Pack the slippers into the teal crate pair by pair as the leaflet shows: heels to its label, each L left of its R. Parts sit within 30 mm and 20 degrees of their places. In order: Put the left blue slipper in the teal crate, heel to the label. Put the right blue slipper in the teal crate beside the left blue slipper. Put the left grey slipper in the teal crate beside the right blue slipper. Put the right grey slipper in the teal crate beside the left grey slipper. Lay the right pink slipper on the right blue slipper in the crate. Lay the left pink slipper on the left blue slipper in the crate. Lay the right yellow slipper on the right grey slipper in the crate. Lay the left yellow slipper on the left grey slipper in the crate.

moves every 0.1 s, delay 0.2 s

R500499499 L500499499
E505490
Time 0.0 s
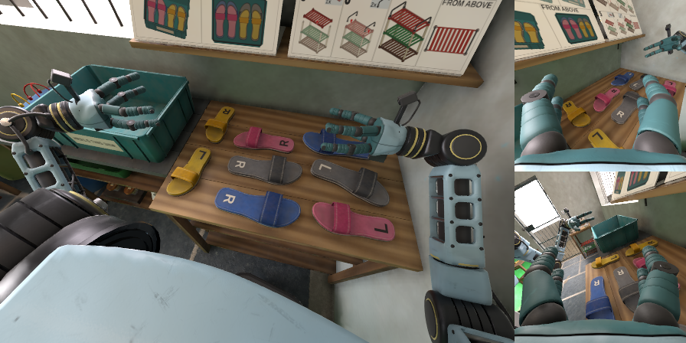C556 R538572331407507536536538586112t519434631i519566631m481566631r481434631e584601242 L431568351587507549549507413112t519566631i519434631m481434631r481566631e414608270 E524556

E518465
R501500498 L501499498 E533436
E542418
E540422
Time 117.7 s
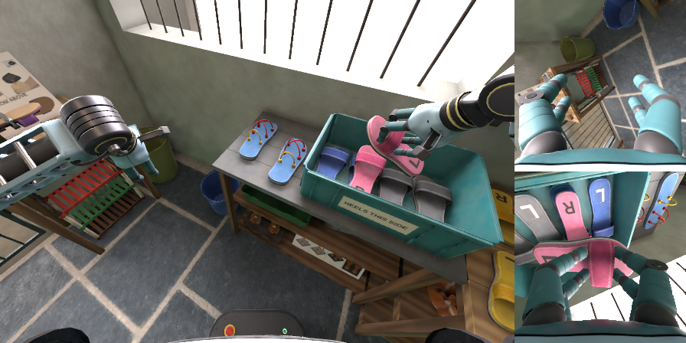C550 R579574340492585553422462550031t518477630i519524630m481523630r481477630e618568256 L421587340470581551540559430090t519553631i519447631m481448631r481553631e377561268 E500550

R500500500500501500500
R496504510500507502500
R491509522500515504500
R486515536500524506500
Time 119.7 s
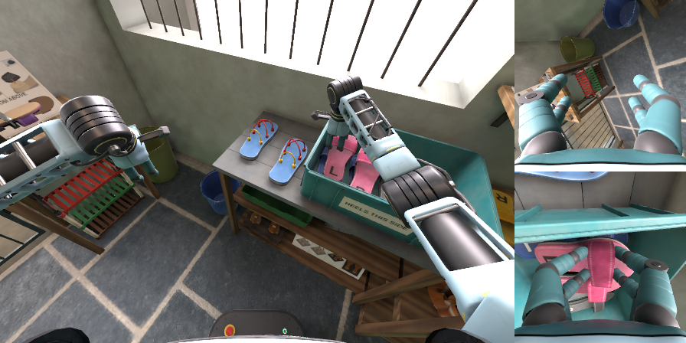C550 R569614381527595514547474584031t518477630i519524630m481523630r481478630e570573298 L421587339470581550540559430090t519553631i519447631m481448631r481553631e378561267 E500550

hold
hold
R500500498
hold
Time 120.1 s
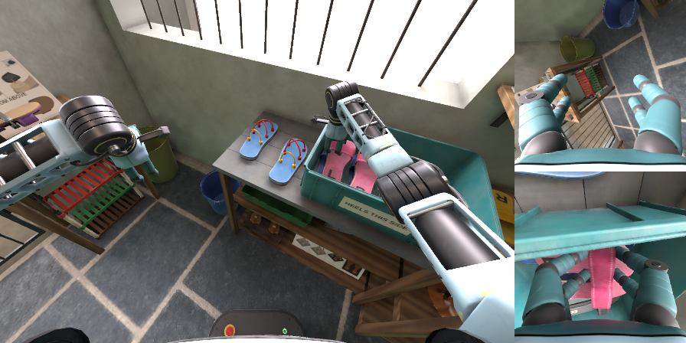C550 R570619381526596511549477584031t518478630i519524630m481524630r481478630e568572299 L421587339470581551540559430090t519553631i519447631m481448631r481553631e378561267 E500550

Rt500505499i500491498m500492498r500510497
Rt500502500i500497499m500497499r500503499
R501498498t500499500i500501500m500501500r500499500
Rt500497500i500503500m500503500r500497500
R501497499t500495500i500505500m500505500r500495500
R500497499t500481500i500518500m500518500r500481500
R500496499t500472500i500527500m500532499r500472501
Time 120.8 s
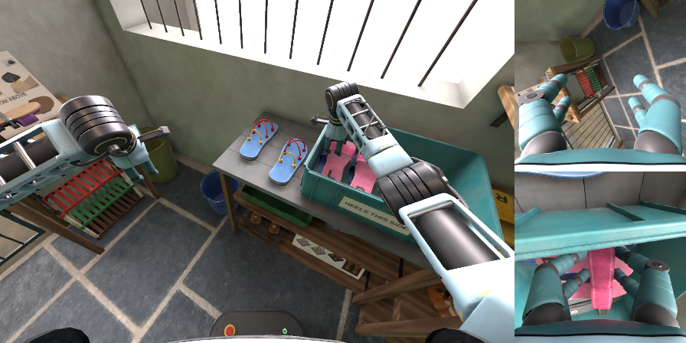C550 R570619381526596511549477584034t518476630i519526630m481526630r481476630e568572299 L421587339470581551540559430090t519553631i519447631m481448631r481553631e378561267 E500550

R500491498t500477500i500523500m500527499
R502485497502500501500t500487500i500514500m500514500
R504479495506500503500
R508477492511499505500m500499501
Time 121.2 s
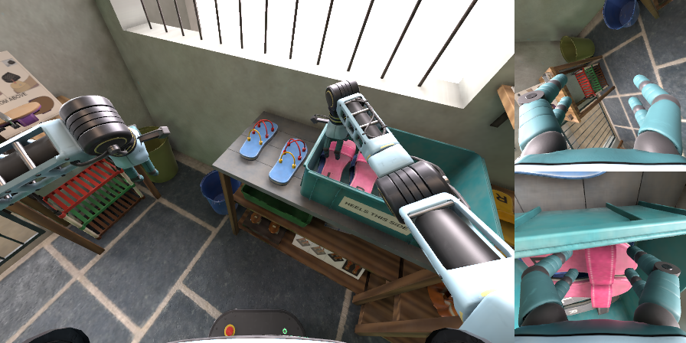C550 R570617381526596511549477584081t518451631i519548631m481550631r481454631e568571300 L421587339470581551540559430090t519553631i519447631m481448631r481553631e378561267 E500550

R513476488515500508500
R518476483519500510500
R521475476521501513500
R523474470521501516500
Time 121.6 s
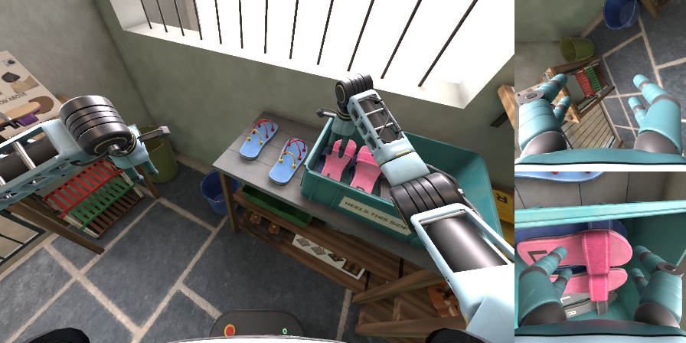C550 R571610379522595522550470581090t518447631i519553631m481554631r481448631e577577295 L421587339470581550540559430090t519553631i519447631m481448631r481553631e378561267 E500550

R524473462520501518500e545524449
R524472456518501519500
R523472451515500519500
R521474451512500519500
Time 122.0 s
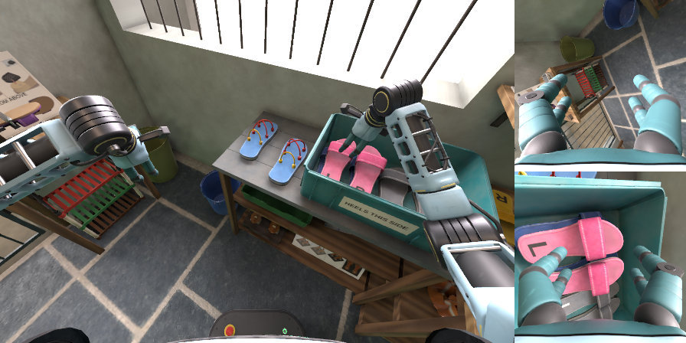C550 R578601371506589545557460571090t518447631i519553631m481553631r481447631e592587280 L421587339470581551540559430090t519553631i519447631m481448631r481553631e378561267 E500550

R517478456508500517500
R512484465505500513500
R507490478
hold
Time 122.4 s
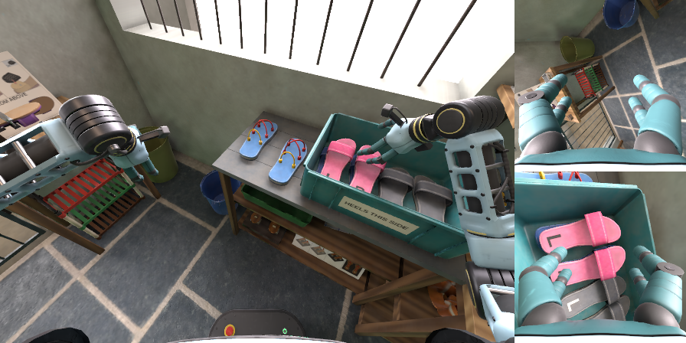C550 R585592355487579560566462565090t518447631i519553631m481553631r481447631e602593261 L421587340470581551540559430090t519553631i519447631m481448631r481553631e378561268 E500550

R501499497500500501500
hold
hold
hold
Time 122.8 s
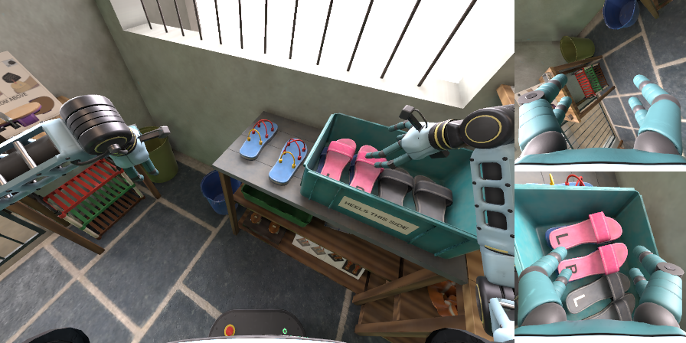C550 R586589350482577562568465564090t518447631i519553631m481553631r481447631e603594257 L421587340470581551540559430090t519553631i519447631m481448631r481553631e378561268 E500550

B498495500
B493487500
B488478501
B484470501
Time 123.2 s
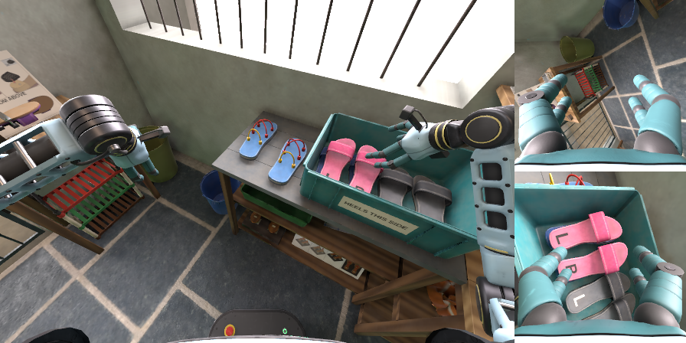C550 R587589350482577561568465564090t518447631i519553631m481553631r481447631e604594256 L421587339470581550540558430090t519553631i519447631m481448631r481553631e378561268 E500550

B480462501
B476455500
B474450501
B471445501
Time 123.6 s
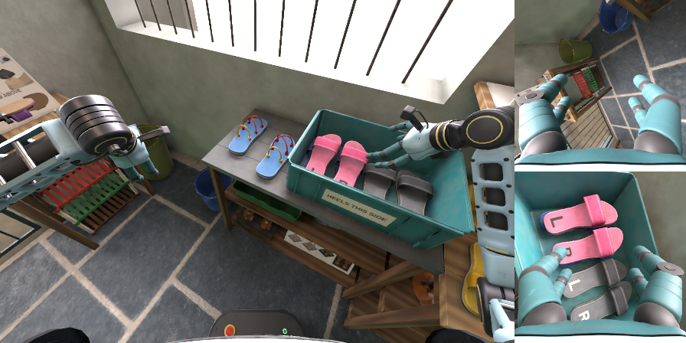C550 R587589350482577561569465564090t518447631i519553631m481553631r481447631e604594256 L422587339470581551540559430090t519553631i519447631m481448631r481553631e378561268 E500550

B469441501
B468439501
B468439501
B468440501
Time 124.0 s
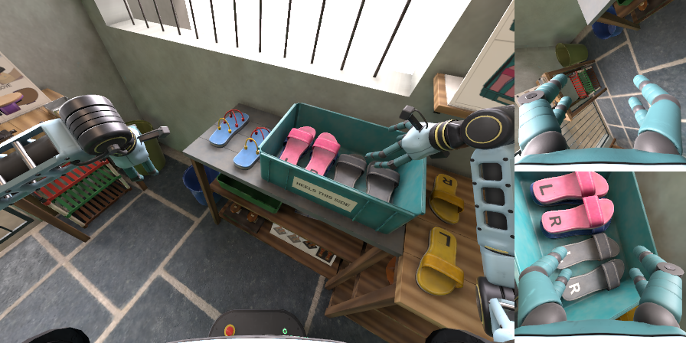C550 R587589350482577561569465564090t518447631i519553631m481553631r481447631e604594256 L421587339470581550540559430090t519553631i519447631m481448631r481553631e378561267 E500550

B469442501
R499499499 B471446501
B474450501
B477456500
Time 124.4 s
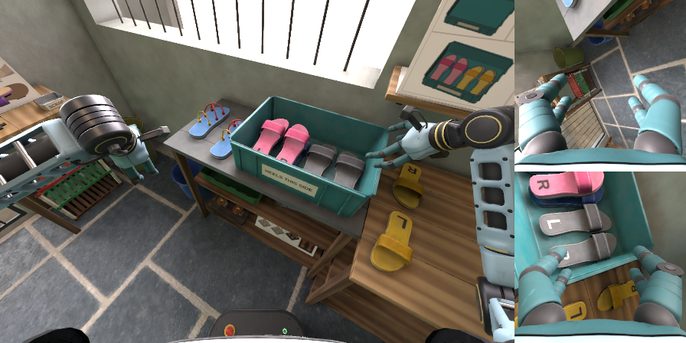C550 R586589350482577561569465564090t518447631i519553631m481553631r481447631e600594258 L421587340470581551540559430090t519553631i519447631m481448631r481553631e374561270 E500550

B481463500
B485472501
B490480501
B494489500
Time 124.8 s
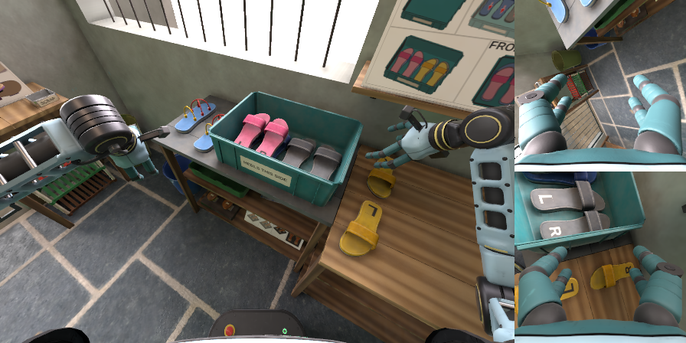C550 R586589350482577562569465564090t518447631i519553631m481553631r481447631e601594258 L421587340470581551540559430090t519553631i519447631m481448631r481553631e375561269 E500550

hold
hold
hold
hold
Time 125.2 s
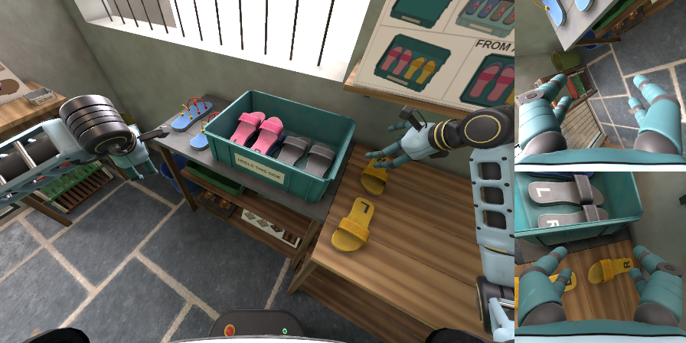C550 R586589350482577561569465564090t518447631i519553631m481553631r481447631e602594257 L421587340470581551540559430090t519553631i519447631m481448631r481553631e377561268 E500550

hold
hold
hold
hold
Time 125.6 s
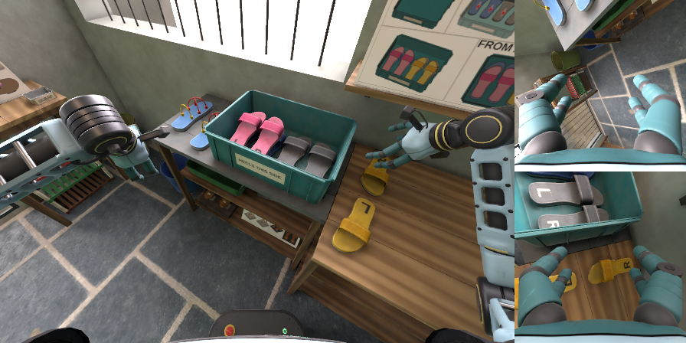C550 R586589350482577561569465564090t518447631i519553631m481553631r481447631e603594256 L421587340470581551540559430090t519553631i519447631m481448631r481553631e378561268 E500550

R508511502500499503500t500503501i500497501m500497501r500504501
R517523505500497507500t500507501i500491501m500491501r500510501
R527537508499495511500t500503500i500497500m500497500r500504500
R533545510499494513500t500506500i500491500m500492500r500509500
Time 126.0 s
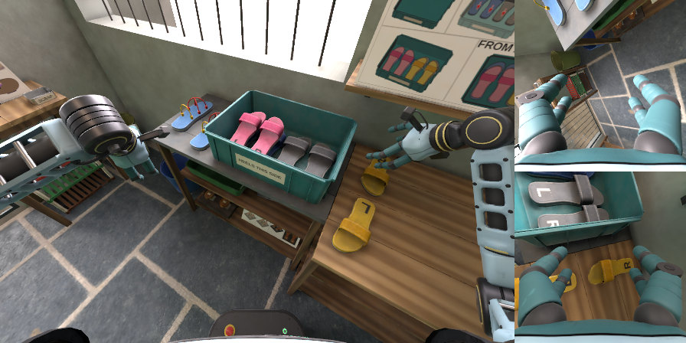C550 R587590350481577561569466564089t518447631i519553631m481553631r481448631e603595256 L421587340470581551540559430090t519553631i519447631m481448631r481553631e378561268 E500550

R536549511498494513500t500497499i500503499m500502499r500496499
R537549510498494513500t500497500
R536546509497493511500r500494500
R534542508495493510500
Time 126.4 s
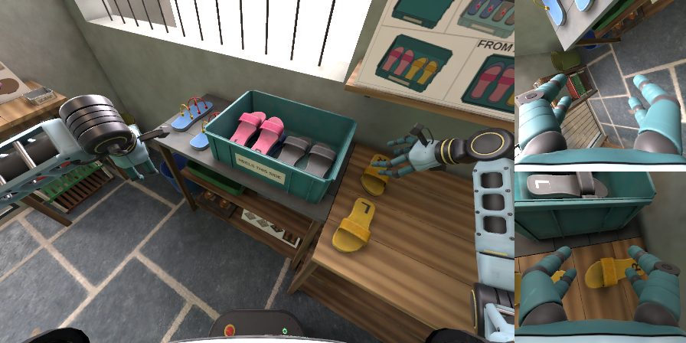C550 R599607354464573557568478570079t518452631i519547631m481547632r481454631e601597254 L421587340470581551540559430090t519553631i519447631m481448631r481553631e378561268 E500550

R531535506493492507500i500501500
R527527505490492505500m500501500
R522518503490493502500
R515509502492495501500
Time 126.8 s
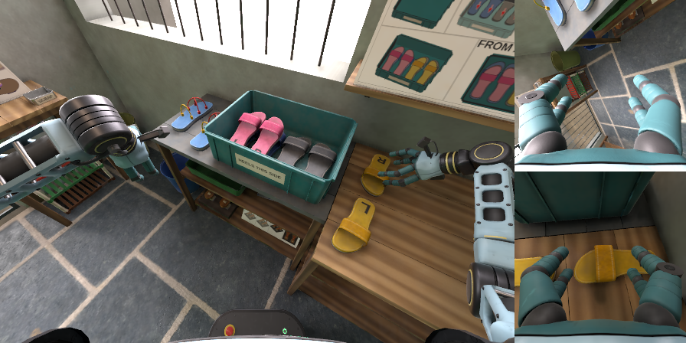C550 R610621357450571549563491577085t518449631i519550631m481550631r481449631e602593261 L421587340470581551540559430090t519553631i519447631m481448631r481553631e377561268 E500550

R508503500
R503500499498499499500
hold
R500499499
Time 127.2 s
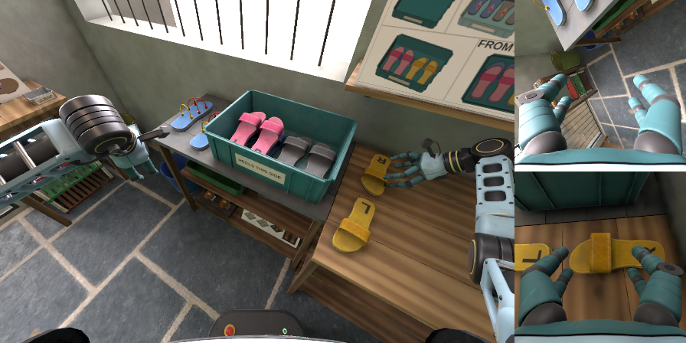C550 R615625357445574539558500582086t518449631i519551631m481550631r481449631e602585271 L421587339470581551540559430090t519553631i519447631m481448631r481553631e378561267 E500550

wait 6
R499499499
hold
hold
R495512501492501490500t500511500i500488500m500488500r500511500
R491524504485501480500
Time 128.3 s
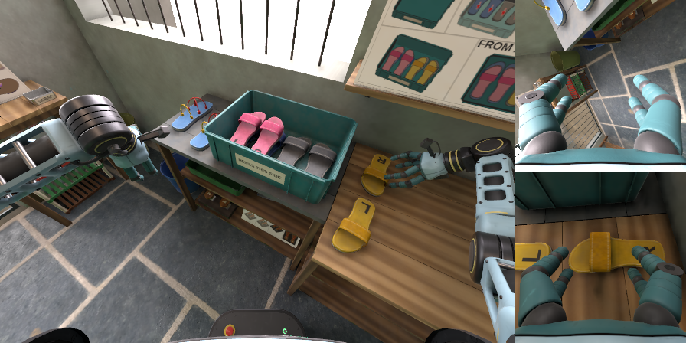C550 R615625358446575539558500582086t518449631i519551631m481550631r481449631e603584272 L421587339470581551540559430090t519553631i519447631m481448631r481553631e378561268 E500550

R489529505483500476500t500511500i500488500m500488500r500511500
R491524505486500479500t500511500i500488500m500488500r500511500
R495514503492500487500t500512500i500488500m500488500r500511500
R498505501t500512500i500488500m500488500r500512500
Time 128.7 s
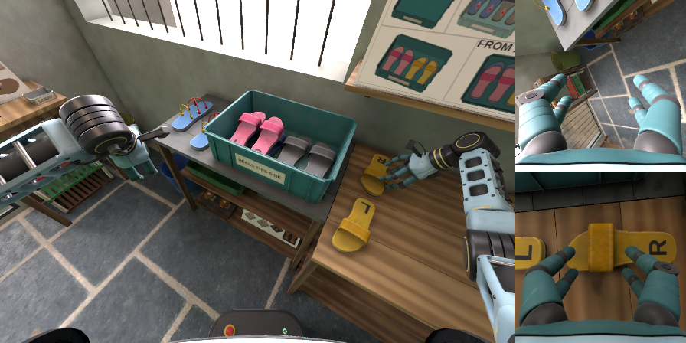C550 R613632359460587528558501581065t518459631i519540631m481540631r481458631e600584275 L421587340470581551540559430090t519553631i519447631m481448631r481553631e378561268 E500550

R499501499499500498500t500512500i500488500m500488500r500512500
Rt500511500i500489500m500489500r500513500
Rt500501500i500499500m500499500r500506500
Rt500503499i500496499m500496499r500503499
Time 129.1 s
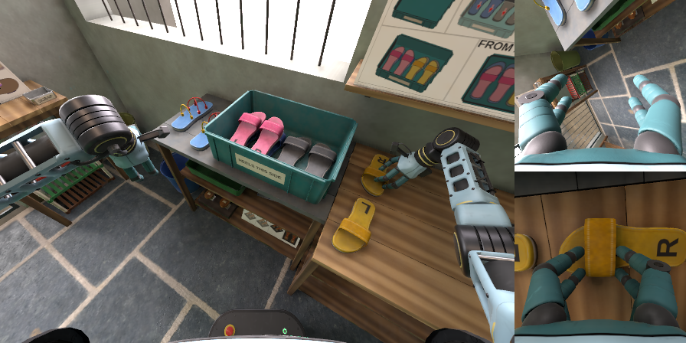C550 R612636359470593522558500581039t518473632i519528631m481528631r481471632e599584277 L421587339470581551540559430090t519553631i519447631m481448631r481553631e378561268 E500550

Rt500507497i500490497m500490497r500508497
Rt500511496i500484495m500484495r500513495
Ri500484495m500484495r500515495
R499498498r500514496
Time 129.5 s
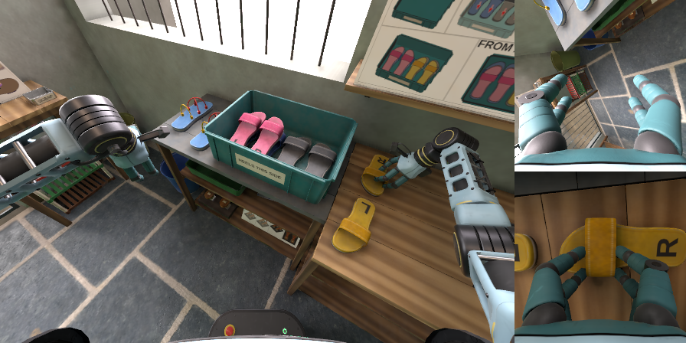C550 R612636359470593521558500581036t518475631i519527631m481527632r481474632e599584277 L421587339470581551540559430090t519553631i519447631m481448631r481553631e378561268 E500550

R497496496502501501500
R493492492503501501500t500508498m500485496
R488485485506502503500
R483477479507502504500
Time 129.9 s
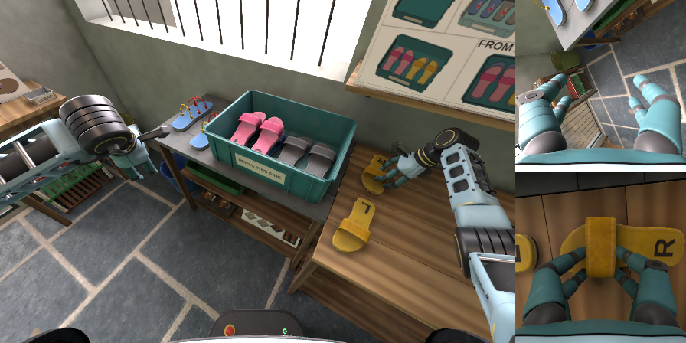C550 R612635359470593522559499581032t518477630i519525631m481525631r481475631e599584276 L421587339470581550540559430090t519553631i519447631m481448631r481553631e378561267 E500550

R479466473507502505500
R475456470506501506500
R472446470504499506500
R469440472501496506500
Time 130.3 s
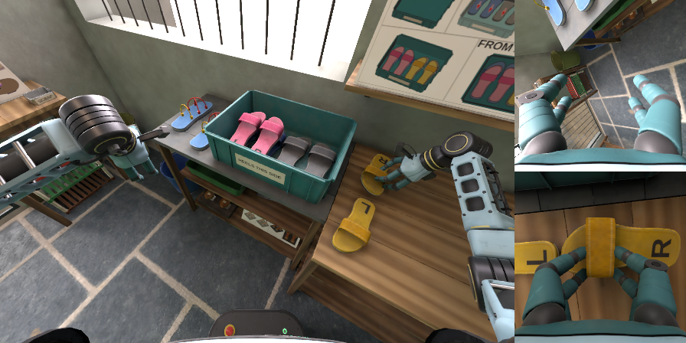C550 R607629353468590530561496579031t518477630i519524630m481524631r481475631e602591264 L421587339470581550540559430090t519553631i519447631m481448631r481553631e377561268 E500550

R465437476499491505500e513486497
R459438481498485503500e520471505
R453444488498479501500e521461514
R448451494498475500500e515459524
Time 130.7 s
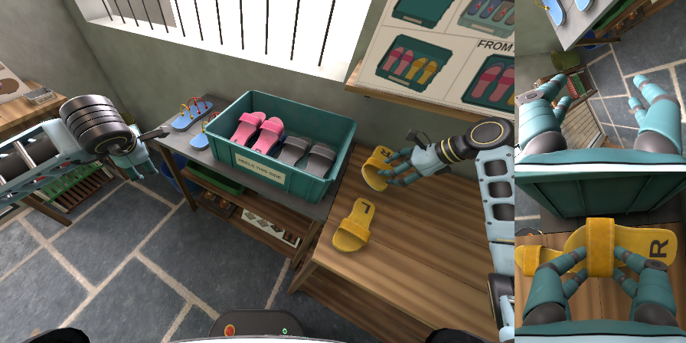C550 R595606344461587531557496582030t518477630i519523630m481523631r481476630e606591257 L421587340470581550540559430090t519553631i519447631m481448631r481553631e378561268 E500550

R446460500498472499500e504463534
R446468505499470499500e495468539
R452477507500473499500e489475538
R461484507501477500500e488482531
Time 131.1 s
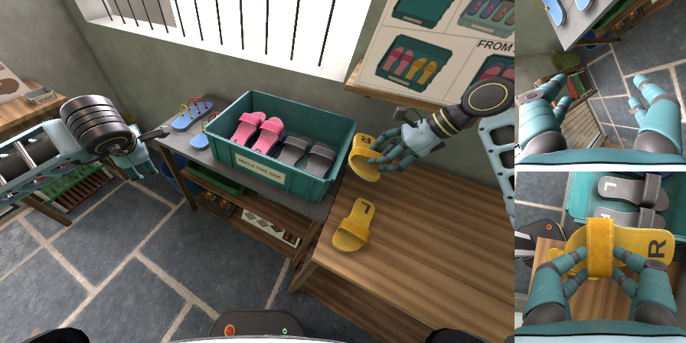C550 R579592342456588518535498594030t518478630i519523630m481523631r481476630e611578264 L421587340470581551540559430090t519553631i519447631m481448631r481553631e378561268 E500550

R475490504501486500500e491490519
R488495501501493501500
hold
hold
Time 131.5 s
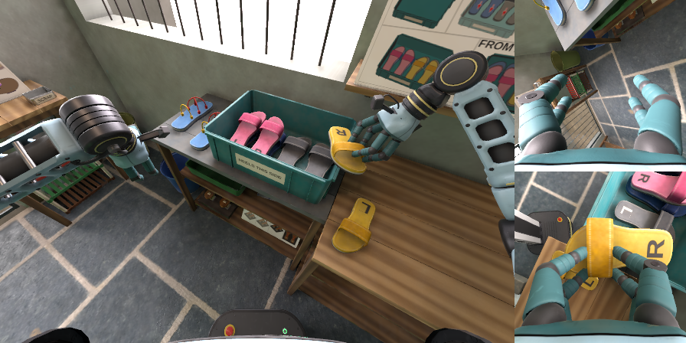C550 R564586344454589505506498600029t518478630i519523630m481522631r481477630e608571275 L421587339470581550540559430090t519553631i519447631m481448631r481553631e378561268 E500550

hold
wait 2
R500499499
R501499500i500490497m500489496
hold
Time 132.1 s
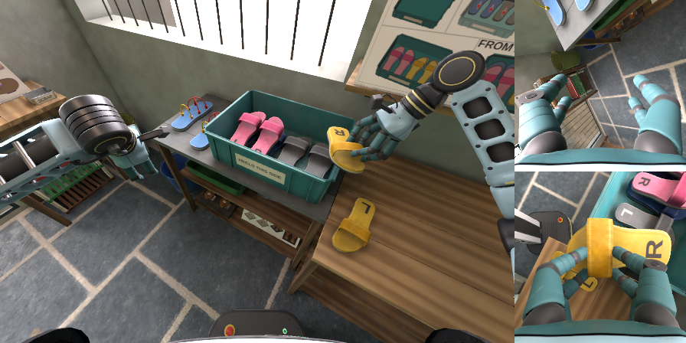C550 R564586344454588505505498600028t518478630i519522630m481522630r481477630e608571275 L421587339470581550540559430090t519553631i519447631m481448631r481553631e378561268 E500550

hold
hold
hold
B501503498
B505511492
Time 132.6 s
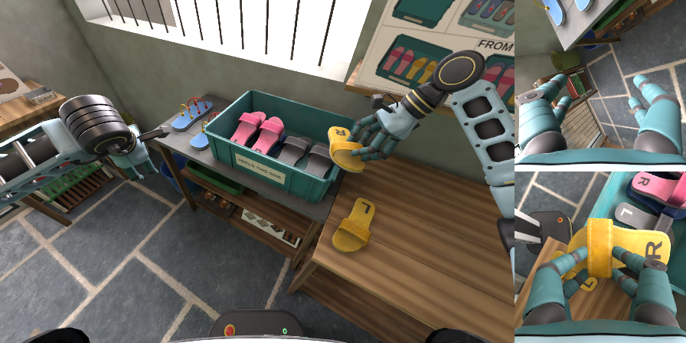C550 R564586344453588505505498600028t518478630i519522630m481521630r481477630e608571275 L421587339470581550540559430090t519553631i519447631m481448631r481553631e378561268 E500550

B510523484
R496499500 B515535477
B519545471
B522552465
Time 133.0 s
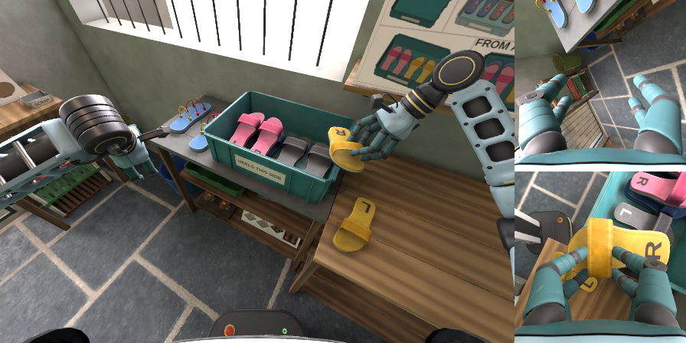C550 R563586345453588505505497600028t518478630i519522630m481521630r481477630e606571276 L421586340470581551540559430090t519553631i519447631m481448631r481553631e376561268 E500550

B524556462
B525558461
R501500499 B525557462
B523552464
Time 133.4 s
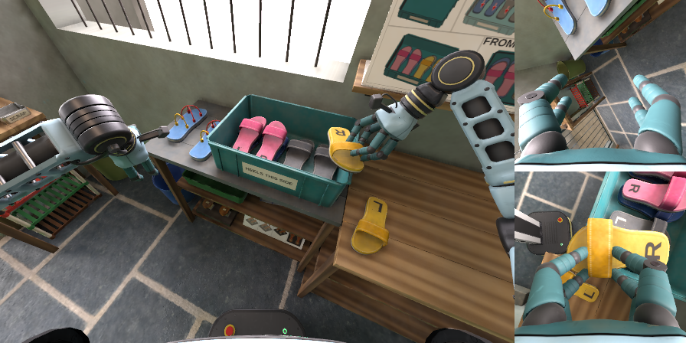C550 R564586344454588505505498600028t518478630i519522630m481521630r481477630e608571276 L421587340470581550540559430090t519553631i519447631m481448631r481553631e378561268 E500550

B520545469
B516537475
B511526483
B505513491
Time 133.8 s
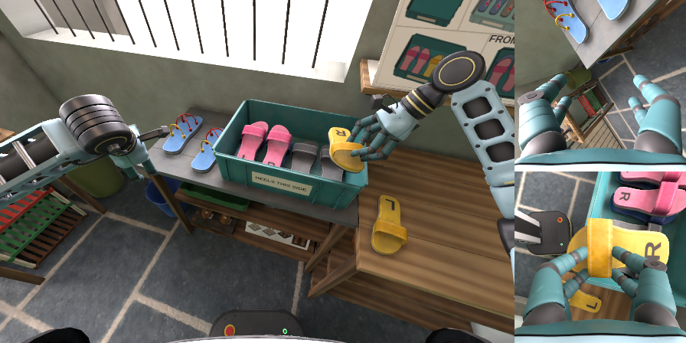C550 R564586344454589504505498600028t518478630i519522630m481521630r481477630e609571275 L422587339470581550540558430090t519553631i519447631m481448631r481553631e379561267 E500550

hold
hold
hold
hold
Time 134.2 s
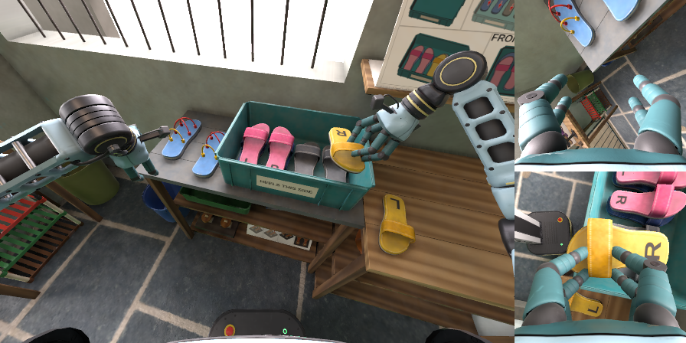C550 R564586344454589505505498600028t518478630i519522630m481521630r481477630e609571274 L422587339470581550540559430090t519553631i519447631m481448631r481553631e379561267 E500550

hold
hold
hold
hold
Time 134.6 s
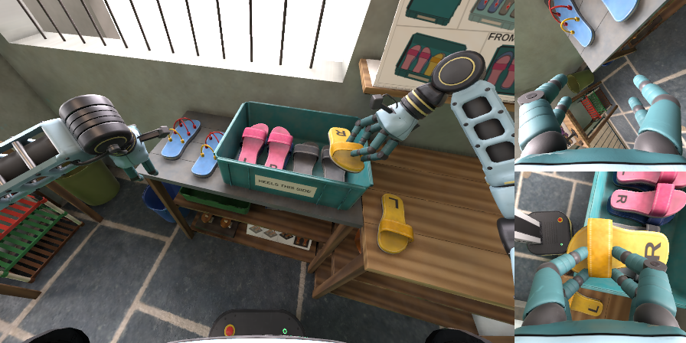C550 R564586344453588505505498600028t518478630i519522630m481521630r481478630e608571275 L421587339470581550540559430090t519553631i519447631m481448631r481553631e378561268 E500550

hold
hold
R499500500500499499500
R496503506501492495500e494492512
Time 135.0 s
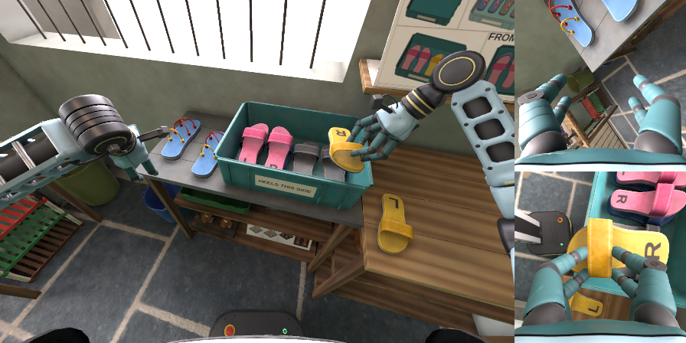C550 R564586344453588505505498600028t518478630i519522630m481521630r481478630e608571275 L421587339470581551540559430090t519553631i519447631m481448631r481553631e378561268 E500550

R493507514502484490500e486486523
R491510522503476485500e479480531
R489513526504470483500e473476535
R490514526504466482500e470475534
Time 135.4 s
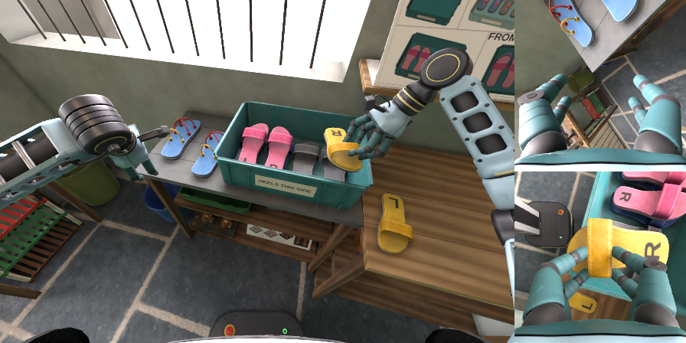C550 R562588347460591500493497600028t518478630i519522630m481521630r481478630e606569279 L421587340470581551540559430090t519553631i519447631m481448631r481553631e378561268 E500550

R491514525505464483500
R494514522504463484500
R495514520504462486500
R496514519503462487500
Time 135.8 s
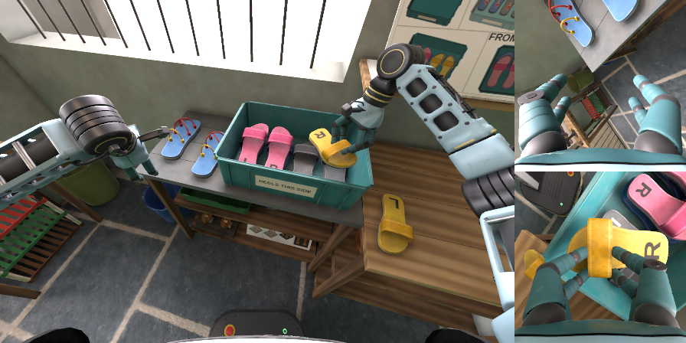C550 R560593356481598492454498589028t518478630i519522630m481521630r481478630e596561290 L421587339470581550540559430090t519553631i519447631m481448631r481553631e378561267 E500550

R497514518503461488500
R498514516502461489500
R499514514501461489500
R501514513500460490500
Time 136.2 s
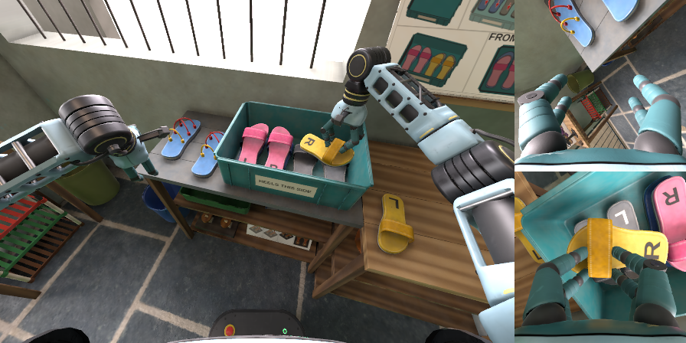C550 R559598362498599489423505564027t518478630i519522630m481521630r481478630e586558297 L421587339470581550540559430090t519553631i519447631m481448631r481553631e378561267 E500550

R502513512499460490500
R503513511498459490500
R503514510497459490500
R504514509496459491500
